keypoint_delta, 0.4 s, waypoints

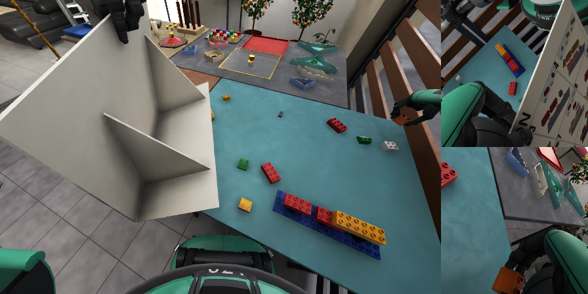R 650 380 387, 16 99 6, -37 0 93, 26, tips 15 24 124, 23 65 125, 6 64 125, -9 40 63, -21 39 57. L -146 75 268, -15 98 9, -84 -17 51, 0, tips 25 -41 124, 23 -54 127, 5 -43 120, -10 -43 56, -22 -42 51. Base. Head 3 44. Camera 1225, -1 82 57, 100 1 0

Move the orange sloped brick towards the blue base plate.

R506466536489501498518501475t503529490i498486495m499487495r499500496l500500497 L500499500501501500501501500t483474487i497513495m499509493r500500500l501501501 B500500500
